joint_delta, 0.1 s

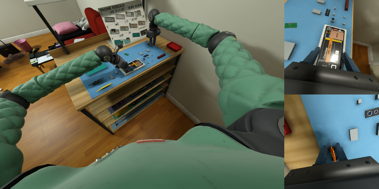R joints 80 38 -79 72 -99 94 8, 954 -320 31, -4 -2 -100, -41 91 0, 30. L joints 62 37 -71 118 63 -60 12, 702 -58 39, 28 -61 -74, -91 -42 0, 75. Torso joints 580. Base. Camera 132 -18 507, 53 -13 -83, -24 -97 0

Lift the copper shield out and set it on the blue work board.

R500499500498500500499500 L497499497497497501499494 B500500500
